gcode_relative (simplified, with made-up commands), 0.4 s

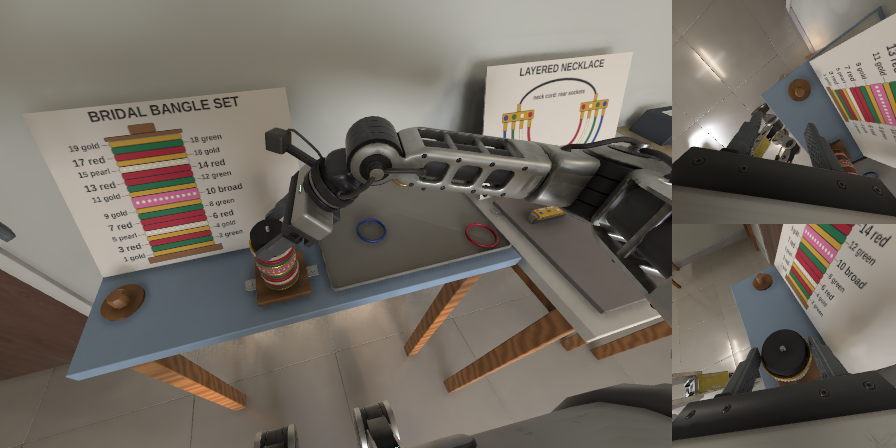R 390 36 140, 14 69 -71, 98 -20 0, 67. L 357 354 227, 0 0 -100, 70 -71 0, 60. Base. Head -11 48. Camera 117 -16 452, 65 -13 -75, -20 -98 0

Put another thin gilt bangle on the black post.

T1 G91 G1 X0.8 Y-0.1 Z-2.7 A0.0 B0.0 C0.0 S84.5
